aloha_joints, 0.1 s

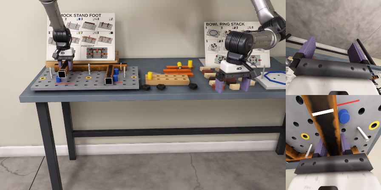R joints -13 83 -105 91 -75 -29 -6, -139 -593 100, 0 0 -100, -15 -99 0, 38. L joints 35 17 -61 94 38 -97 59, 446 50 180, 0 0 -100, 0 -100 0, 94. Torso joints 612. Base. Camera 1278 -462 593, -88 18 -44, 20 98 0
[0.608, 0.301, -1.062, 1.636, 0.671, -1.689, 1.031, 1.00, -0.223, 1.456, -1.841, 1.587, -1.303, -0.509, -0.113, 0.40, 0.612, 0.000, 0.000, 0.000]

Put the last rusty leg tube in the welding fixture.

[0.608, 0.300, -1.062, 1.636, 0.671, -1.689, 1.031, 1.00, -0.225, 1.431, -1.837, 1.556, -1.308, -0.506, -0.091, 0.00, 0.612, 0.000, 0.000, 0.000]
